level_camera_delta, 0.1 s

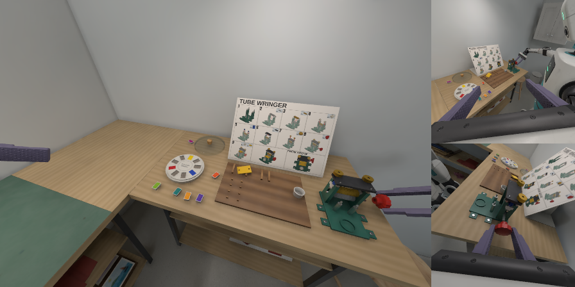R 554 432 270, -67 64 37, 26 -26 93, 46. L -278 146 134, 86 38 35, 46 -25 -85, 128. Base. Camera 487, 0 58 81, 100 0 0

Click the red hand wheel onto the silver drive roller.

R492510504500503502490 L500500500 B500500500
